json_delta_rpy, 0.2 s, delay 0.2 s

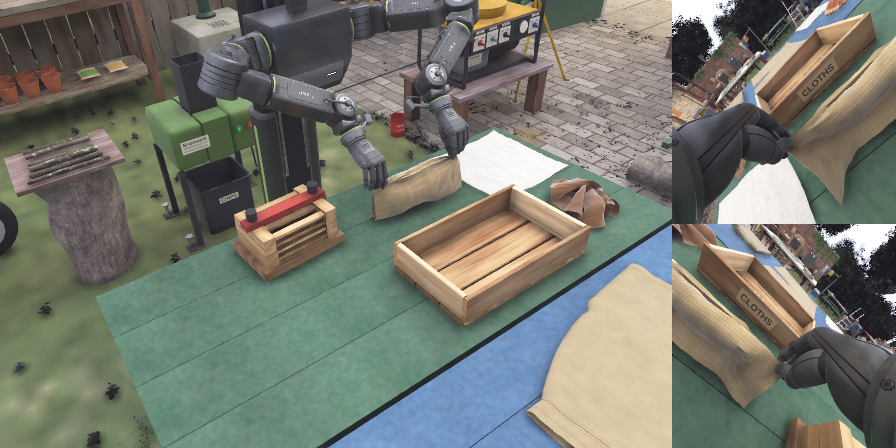R 540 -119 114, 14 0 -99, 99 2 14, 0, tips 16 44 100, 20 54 107, 3 42 103, -10 41 102, -23 43 92. L 557 123 114, 14 -2 -99, -98 14 -14, 0, tips 17 -45 100, 18 -54 106, 4 -37 100, -10 -41 102, -24 -43 92. Base. Camera 1427 -841 858, -66 44 -60, 59 80 -6

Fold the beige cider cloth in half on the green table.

{"right": {"position": {"x": -11.1, "y": -0.9, "z": -0.6}, "rotation": {"roll": 0.3, "pitch": -0.3, "yaw": 0.2}}, "left": {"position": {"x": -10.7, "y": -0.3, "z": -0.6}, "rotation": {"roll": -0.2, "pitch": -0.4, "yaw": -0.9}}}
